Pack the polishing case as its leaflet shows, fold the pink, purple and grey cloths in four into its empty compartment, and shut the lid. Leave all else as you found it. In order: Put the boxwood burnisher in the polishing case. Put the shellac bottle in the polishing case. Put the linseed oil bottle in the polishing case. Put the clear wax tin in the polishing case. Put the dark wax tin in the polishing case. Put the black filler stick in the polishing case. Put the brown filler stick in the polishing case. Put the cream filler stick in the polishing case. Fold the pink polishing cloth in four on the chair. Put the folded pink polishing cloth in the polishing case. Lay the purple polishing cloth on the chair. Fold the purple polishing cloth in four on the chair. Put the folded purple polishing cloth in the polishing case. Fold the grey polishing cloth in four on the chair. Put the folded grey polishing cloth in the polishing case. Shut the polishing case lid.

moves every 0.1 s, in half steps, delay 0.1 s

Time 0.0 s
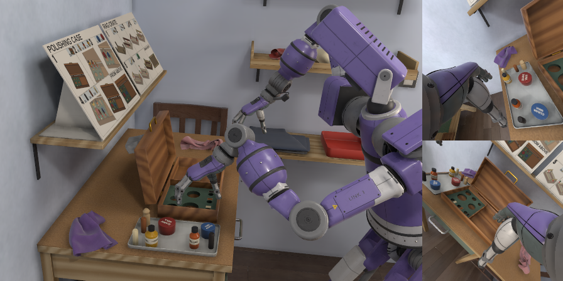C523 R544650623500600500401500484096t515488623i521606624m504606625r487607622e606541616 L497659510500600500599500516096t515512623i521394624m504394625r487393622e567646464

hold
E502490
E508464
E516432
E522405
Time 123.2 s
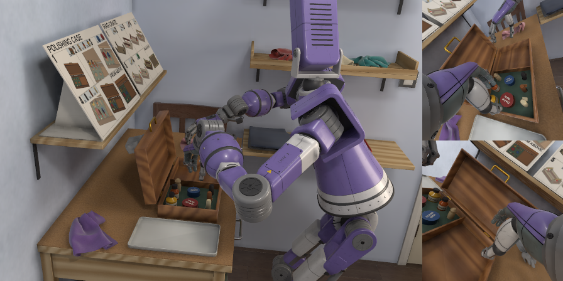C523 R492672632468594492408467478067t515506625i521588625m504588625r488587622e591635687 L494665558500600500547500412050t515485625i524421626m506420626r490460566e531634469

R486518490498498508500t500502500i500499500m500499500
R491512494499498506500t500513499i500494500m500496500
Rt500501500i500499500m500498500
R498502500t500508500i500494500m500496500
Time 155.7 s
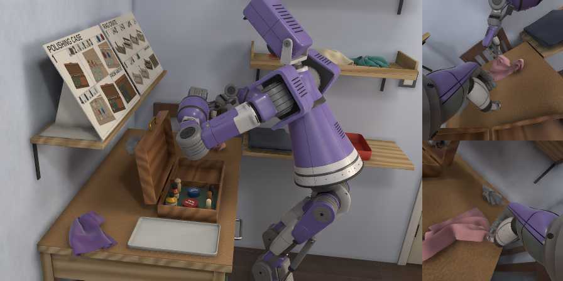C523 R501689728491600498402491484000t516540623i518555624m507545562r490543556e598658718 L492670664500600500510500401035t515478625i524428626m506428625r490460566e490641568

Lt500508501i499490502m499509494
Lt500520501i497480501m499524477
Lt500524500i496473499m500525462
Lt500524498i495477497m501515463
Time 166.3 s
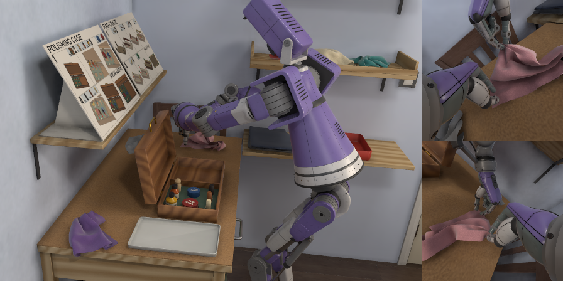C523 R501689728491600498402491484000t516540623i518555624m507545562r490543556e598658718 L477702710500600503494503400005t515468624i516439626m506457573r490460566e502641618

L497500499t500507500i500493500
Lt500502500i500498500
Lt500507500i500493500
L500502500502500499500t500502500i500498500
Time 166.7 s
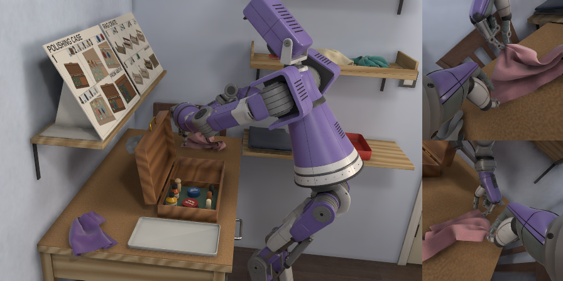C523 R501689728491600498402491484000t516540623i518555624m507545562r490543556e598658718 L477702710500600504494504400013t515473624i516433625m506456574r490460566e502641618

L500504500t500507500i500493500
hold
L500506500
L500510500
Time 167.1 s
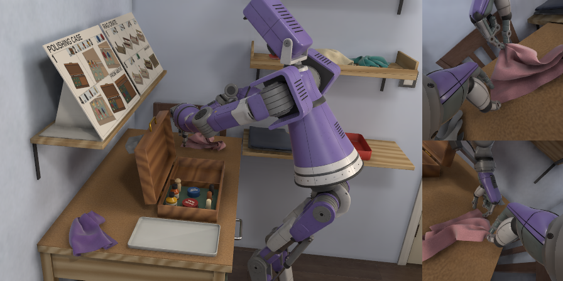C523 R501689728491600498402491484000t516540623i518555624m507545562r490543556e598658718 L476703710501600505494505400023t515480624i516426625m506456574r490460566e502642618

L500510500
L500510500
L500508500
hold
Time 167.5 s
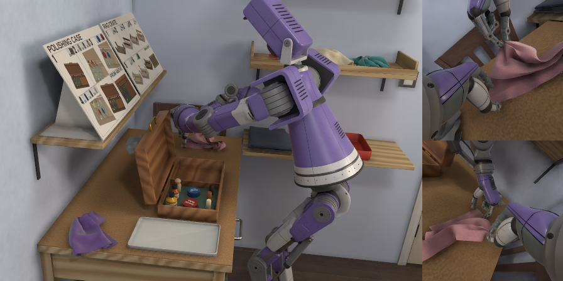C523 R501689728491600499402491484000t516540623i518555624m507545562r490543556e598658718 L477704710501600505494505400025t515481624i516426625m506456574r490460566e503642619

hold
L500508500498500501500
L500508500496500501500t500497501i499502500
Lt500495500i500505500m500500499
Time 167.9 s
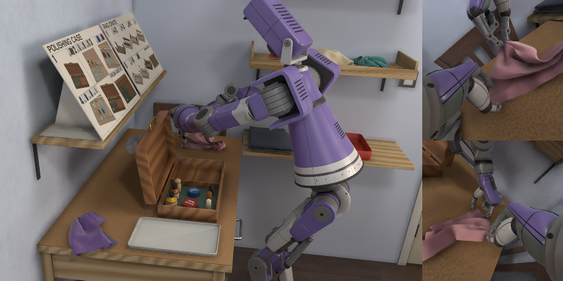C523 R501689728491600499402491484000t516540623i518555624m507545562r490543556e598658718 L477704710500600503493503400025t515481624i516426625m506456574r490460566e503641620

Lt501489498i501511498m500500497r500500497
Lt502482496i502516496m500500497
L500508500i501513497m500500497r500500497
L501506502503500501500t501482496i501512497m500500497r500500497
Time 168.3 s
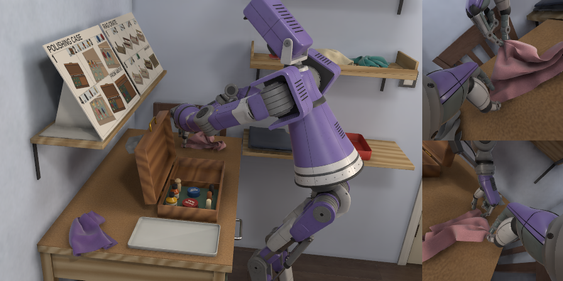C523 R501689728491600499402491484000t516540623i518555624m507545562r490543556e598658718 L476705710500600502494502400008t516471623i517439623m506457571r490460563e503641620

Lt501487497i501509498m500500497r500500497
Lt500490498i501508498m500500497r500500497
Lt500492498i501507498m500500497r500499497
L500502500502500499500t500492498m500500497
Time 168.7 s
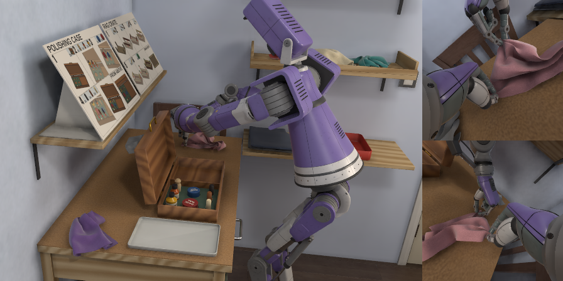C523 R501689728491600498402491484000t516540623i518555624m507545562r490543556e598658718 L477705710500600503494503400000t516461621i517445622m506457567r490460560e503641620

Lt500492498i501508498m500500497r500499498
Li501507498r500499498
L500502500503500501500t500490497i501510497m500499498
Lt501489496i502511496r500499499
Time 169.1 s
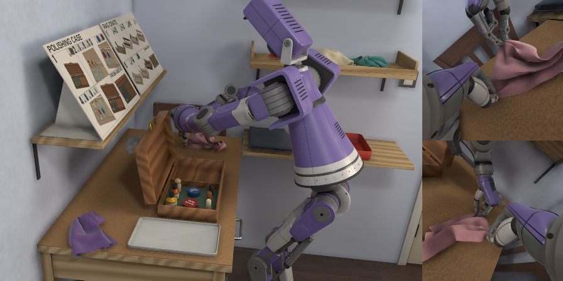C523 R501689728491600499402491484000t516540623i518555624m507545562r490543556e598658718 L477705710501600504494504400000t516461622i517446623m506456564r490458557e503642619

L499504498t501488496i502512496m500499499r500499499
Lt501487495i502513495
L499504498503500501500t501486495
hold
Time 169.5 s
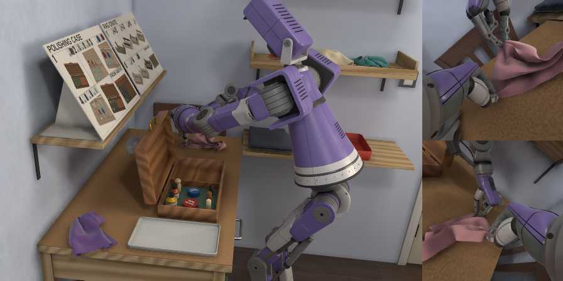C523 R501689728491600498402491484000t516540623i518555624m507545562r490543556e598658718 L477705710500600506493506400000t516461622i517446624m506455563r490457556e503642618

hold
Lt501485495i503514494
hold
hold
Li501515494
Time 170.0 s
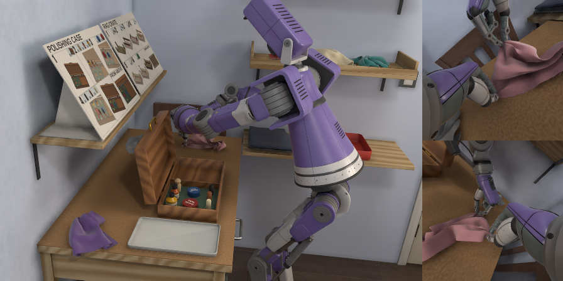C523 R501689728491600499402491484000t516540623i518555624m507545562r490543556e598658718 L477705710500600506493506400000t516460623i517446624m506455563r490457556e503643618

hold
Lt501485494
Li503516493
Lt502484494
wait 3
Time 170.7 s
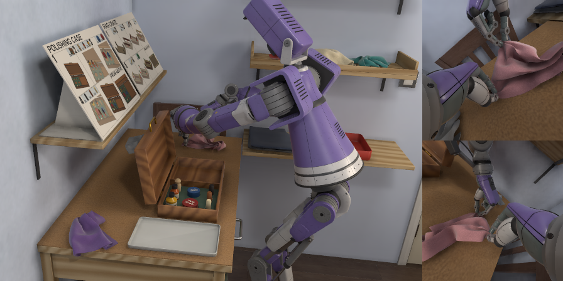C523 R501689728491600499402491484000t516540623i518555624m507545562r490543556e598658718 L477705710500600506493506400000t516460623i519446624m506455563r490457556e503643618

L500504500
L500502500
L499496498
L501490497
L502486499
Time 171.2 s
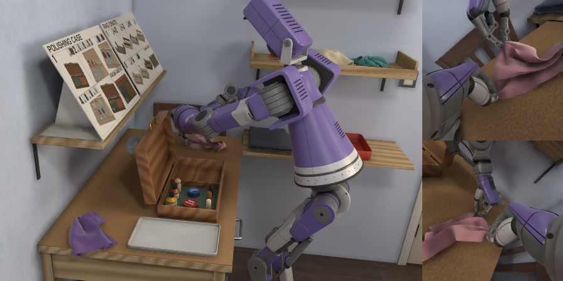C523 R501689728491600498402491484000t516540623i518555624m507545562r490543556e598658718 L477704710500600506493506400000t516460623i519446624m506455563r490457556e502643617

L502484499
L502484499
L501486497
L502488496
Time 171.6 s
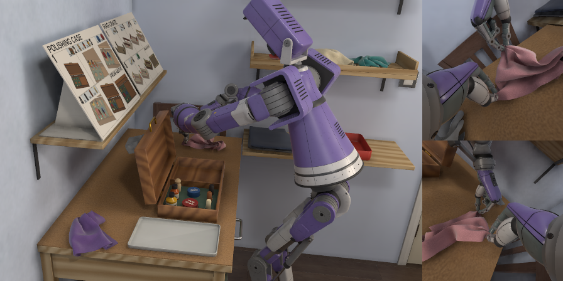C523 R501689728491600498402491484000t516540623i518555624m507545562r490543556e598658718 L477700709500600506494506400000t516460623i519446624m506455563r490457556e501642615

L504486495
L508482490500494500500
L512478482502490499500
L514480478502490499500
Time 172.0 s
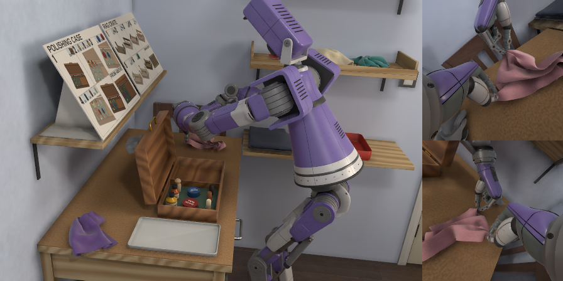C523 R501689728491600498402491484000t516540623i518555624m507545562r490543556e598658718 L479696707500600507497507400000t516460623i519446624m506455563r490457556e498643610

L514480478502490499500
L516480477502490499500
L516480477502490499500
L514480478500490500500
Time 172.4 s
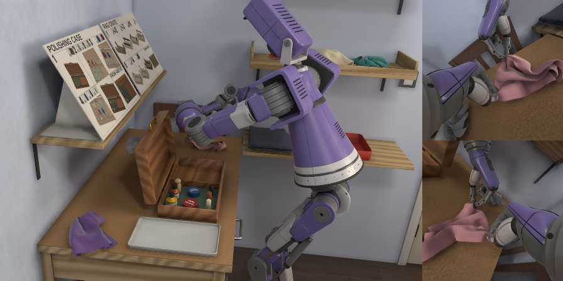C523 R501689728491600498402491484000t516540623i518555624m507545562r490543556e598658718 L482692702500600508505508400000t516460623i519446624m506455563r490457556e496645601

L511482480500492500500
L510488486502494499500
L506492491502496499500
L502496496500498500500
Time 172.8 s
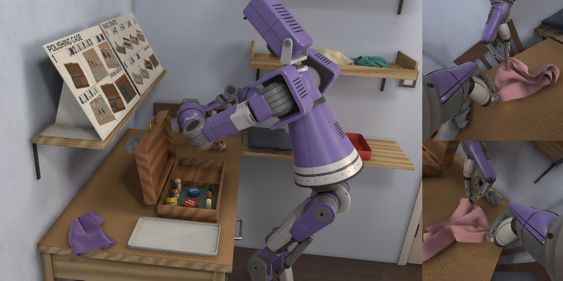C523 R501689728491600498402491484000t516540623i518555624m507545562r490543556e598658718 L484689699499600509510509401000t516460623i519446624m506455563r490457556e495646597

hold
hold
R502494499499498503500 L502494496
R503488498499498506500 L507488493e493494486
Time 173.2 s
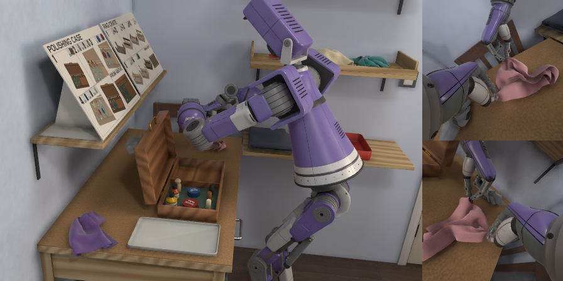C523 R501688728490600498402490483000t516540623i518555624m507545562r490543556e599658718 L484688698499600509511509401000t516460623i519446624m506455563r490457556e494646596

R505478494498496508500 L513478487503498501500
R509468492496494512500 L518468480506496501500
R510462490496492515500 L520462477506496501500
R509464489493492514500 L521464474504496499500
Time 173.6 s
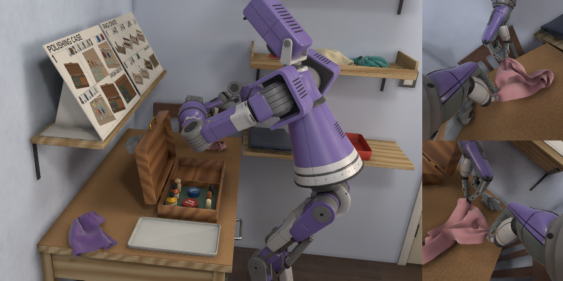C523 R502682726482598496404482480000t516540623i518555624m507545562r490543556e602658718 L487682695498599512513512402000t516460623i519446624m506455563r490457556e493645591

R508462490493492514500 L522462475504498499500
R509462492496492515500 L520462477506498501500
R510462490496492515500 L520462477506496501500
R509464489494492516500 L522464475504498499500
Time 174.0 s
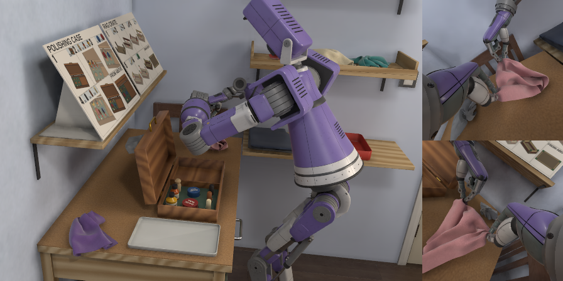C523 R504673724471595491408470475000t516540623i518555624m507545562r490543556e606658719 L492673689497599516515517403000t516460623i519446624m506455563r490457556e492645585

R509464489494492516500 L520464477503498501500
R508462490496492515500 L520462477506496501500
R508462490496492515500 L521462478506496501500
R510462490494492516500 L522462475504498499500
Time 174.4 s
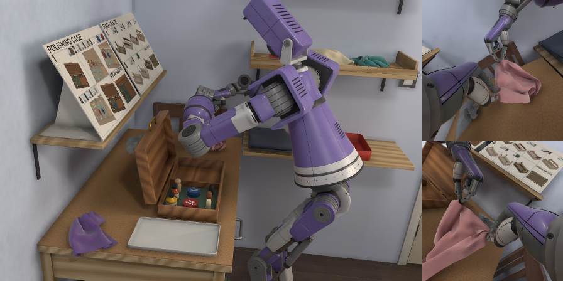C523 R505665721461591486414458471000t516540623i518554624m507545562r490543556e609658718 L496665684496598520517520404000t516460623i519446624m506455563r490457556e491645580

R510462490493492514500 L520460477504498499500
R508464490495492513500 L520462477504496502500
R508464490496492515500 L520462477504496502500
R508468490496492515500 L520464479504498499500e493486486
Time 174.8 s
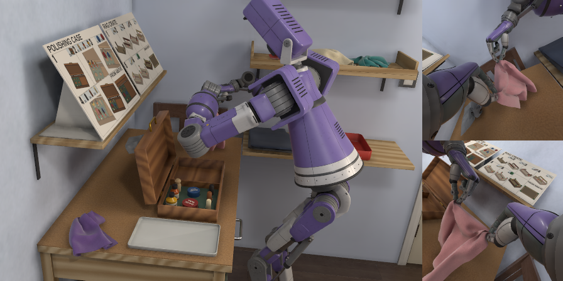C523 R507657719452585480421448468000t516540623i518554624m507545562r490543556e611659718 L501657679495597523520524405000t516460623i519446624m506455563r490457556e490643577

R507476493495494511500 L513474484
R504484495497496507500t501516494 L508486490503500501500
L505494497
R500498500
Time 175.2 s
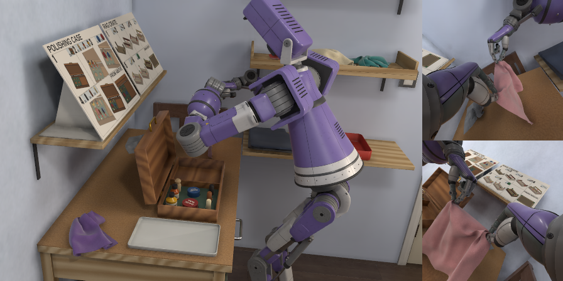C523 R507653717448582477425443466000t516541623i518555624m507545562r490543556e612659717 L503653676494596526520526406000t516460623i519446624m506455563r490457556e490642575

hold
hold
hold
hold
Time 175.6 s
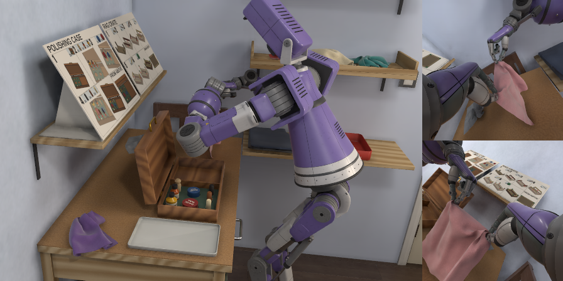C523 R507653717448582477425443466000t516541623i518555624m507545562r490543556e612659717 L503653677495596526520526406000t516460623i519446624m506455563r490457556e490642575

hold
hold
hold
hold
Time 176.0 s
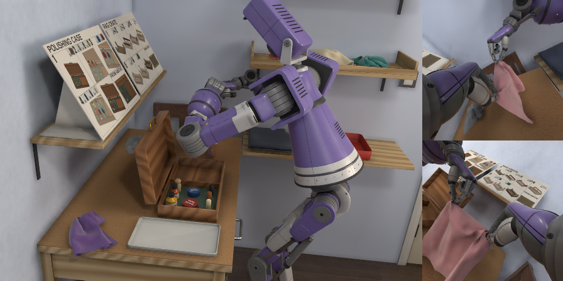C523 R507653718448582477425443466000t516541623i518555624m507545562r490543556e612659717 L503653677495597526520526406000t516460623i519446624m506455563r490457556e490642575

hold
hold
hold
hold
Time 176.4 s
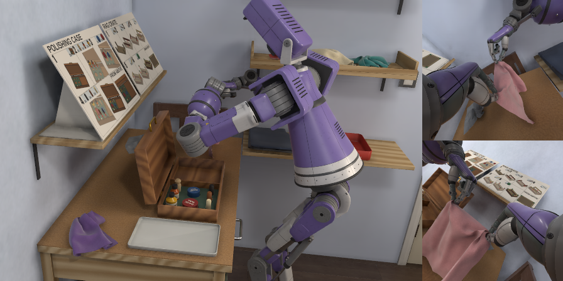C523 R507653718448582477425443466000t516541623i518555624m507545562r490543556e612659717 L503653677495597526520526406000t516460623i519446624m506455563r490457556e490642575

hold
hold
hold
hold
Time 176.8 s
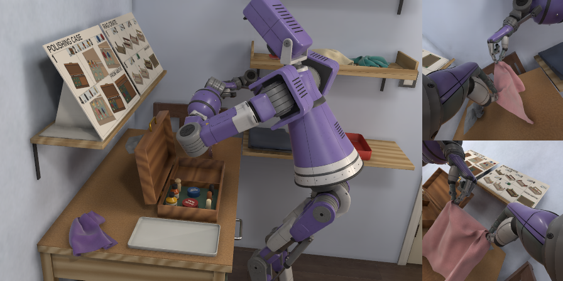C523 R507653718448582477425443466000t516541623i518555624m507545562r490543556e612659717 L503653677495597526520526406000t516460623i519446624m506455563r490457556e490642575

hold
hold
hold
hold
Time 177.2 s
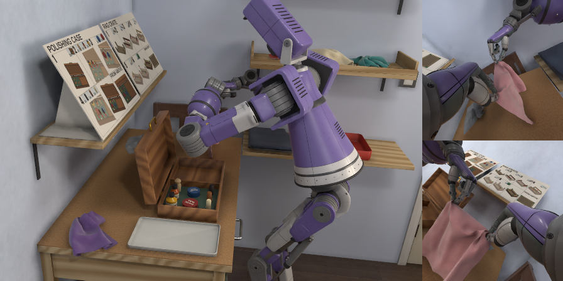C523 R507653718448582477425443466000t516541623i518555624m507545562r490543556e612659717 L503653677495597526520526406000t516460623i519446624m506455563r490457556e490642575

hold
hold
hold
hold
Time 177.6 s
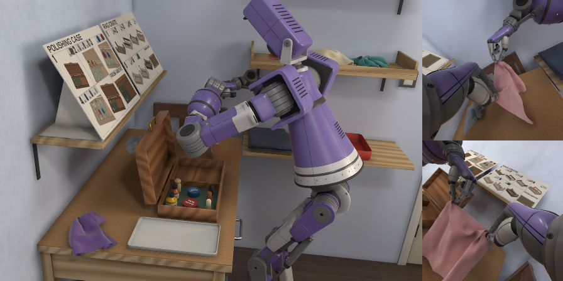C523 R507653718448582477425443466000t516541623i518555624m507545562r490543556e612659717 L503653677495597526520526406000t516460623i519446624m506455563r490457556e490642575

hold
hold
hold
hold
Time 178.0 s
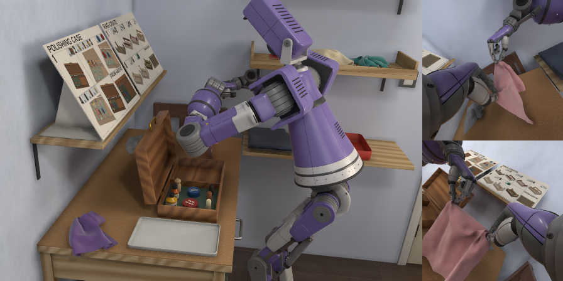C523 R507653718448582477425443466000t516541623i518555624m507545562r490543556e612659717 L503653677495597526520526406000t516460623i519446624m506455563r490457556e490642575

hold
R503496501498500504500 L503496498
R507494500496498508500 L506492498500502500500
R514488500493496514500 L512486499500504500500
R521484498491494518500 L518482498500506500500
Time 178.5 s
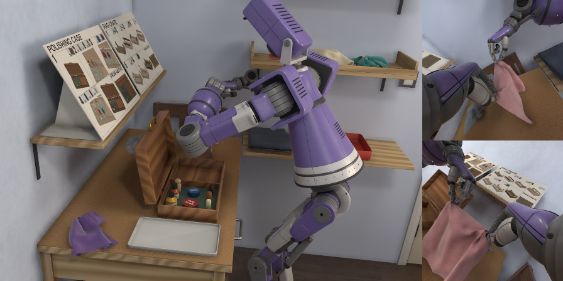C523 R508651717445579474428439466000t516541623i518555624m507545562r490543556e613661715 L504652676495597526519526405000t516460623i519446624m506455563r490457556e489641575

R525486498491494518500 L525482498500506500500
R531490496491496516500 L530486499500506500500
R538494496492498513500i502485494 L537494497499506498500
R543498495495498511500 L540498495499506498500
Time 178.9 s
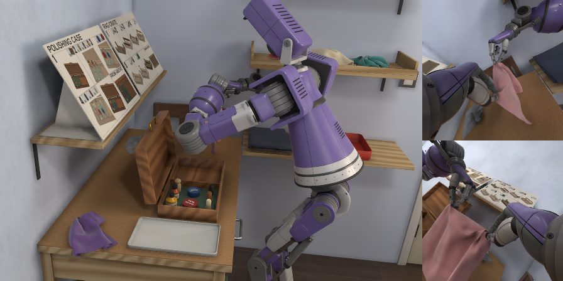C523 R514648716436569468438428469000t516541623i518555624m507545562r490543556e618665710 L510648676496596526515526405000t516460623i519446624m506455563r490457556e489640577

R543502495496498508500 L543500495
R541502496496500508500t500517493i499485493 L543500495500504500500
R537504497496500505500 L537502497
R523506499498498501500 L523506499
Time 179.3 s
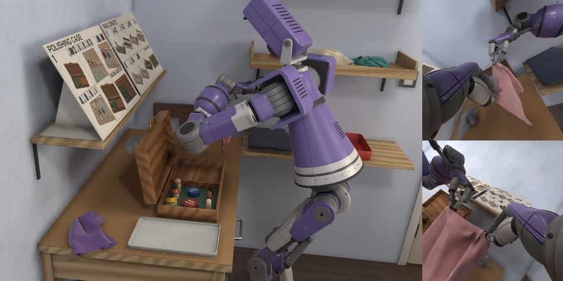C523 R524648715431564465443423471000t515541623i516554624m507545562r490543556e624667704 L519648674497597526512526404000t516460623i519446624m506455563r490457556e490642580

R498510504503496493500 L501512504496498501500
R474516508509496484500 L477516509493492500500
R463518510511496480500 L465520512494490499500
R462520509509496482500 L463524510496492498500
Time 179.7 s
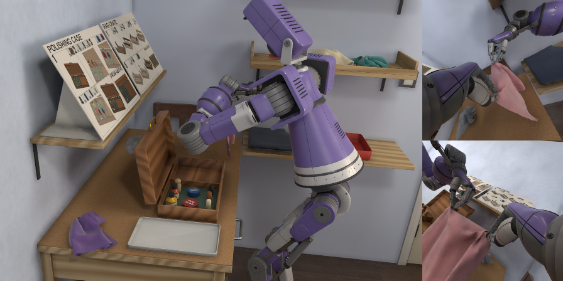C523 R522651716437570466439428467000t515541623i516554624m507545562r490543556e622664709 L518651676496597523515523404000t516460623i519446624m506455563r490457556e490643582

R466522506508498487500 L466526506496494498500
R466526506508498490500 L466526506497494499500
R466526506508498490500 L466528506497494499500
R466526506507498488500 L467528505497494499500
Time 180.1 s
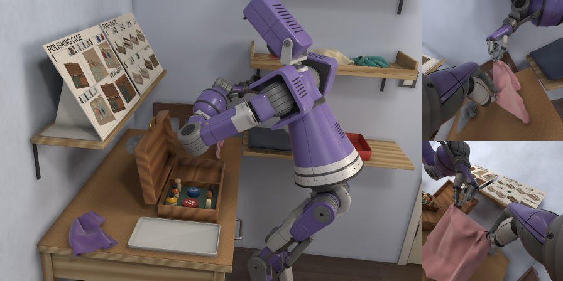C523 R515657718445578469433437461000t515541623i516555624m507545562r490543556e615661714 L510657677496598520520520404000t516460623i519446624m506455563r490457556e491644580

R465528505507498488500 L467528505497496499500
R467528505506498491500 L467528505497496499500
R467528505506498491500 L468530507498494501500
R467530505506500491500 L470532506498494501500
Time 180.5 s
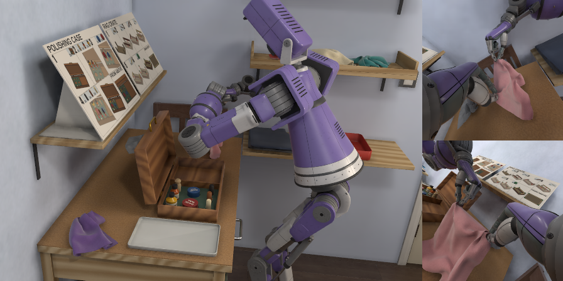C523 R507663719452583471429444457000t515541623i516555624m507545562r490543556e608660717 L503663679496598517523518404000t516460623i519446624m506455563r490457556e492645579

R469532504506500491500 L472532505497496499500e501502494
R471532503506498491500 L472532505497496499500e499500496
R472530505506498491500 L470532506497496499500
R472532505507498493500 L472534505497496499500
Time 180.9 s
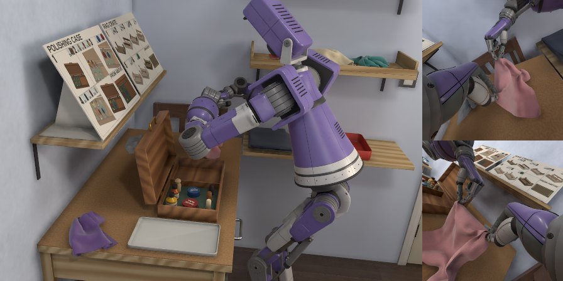C523 R501670720459587474426452454000t515541623i516555624m507545562r490543556e600659717 L497670680496599515527516405000t515460623i519446624m506455563r490457556e492646578

R471532503507498493500 L472534505497496499500
R469532504506500491500 L472534505497494499500
R472532505506500491500 L472534505
R475534505506498491500 L475534505500496500500
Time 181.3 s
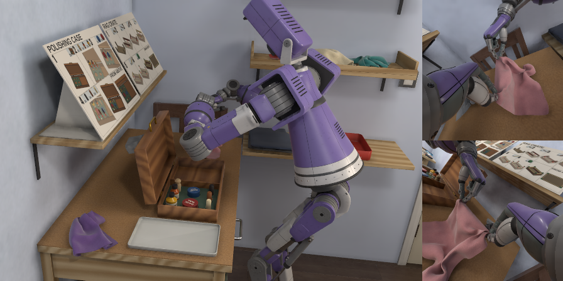C523 R495677722465591478423458451000t515541623i516555624m507545562r490543556e593658717 L490678681496599513530513406000t515460623i519446624m506455563r490457556e493648578

R475536505506498491500 L476536504497494499500
R473534504506498491500 L477536506497494499500
R476536504508498490500 L477536506497496499500
R476536504508498490500 L476536504497496499500
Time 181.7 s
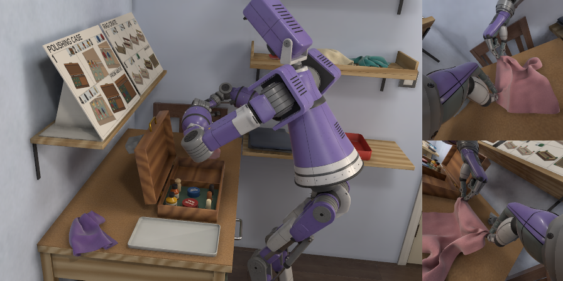C523 R489685723472594481422466448000t515541623i516555624m507545562r490543556e585656717 L485685682496599511534512407000t515460623i519446624m506455563r490457556e494650580

R476538504509498492500 L476538504497494499500
R476536504509498492500 L477538506499494498500
R477538506509498489500 L480538506497494499500
R479536505510498486500 L482538505497492499500
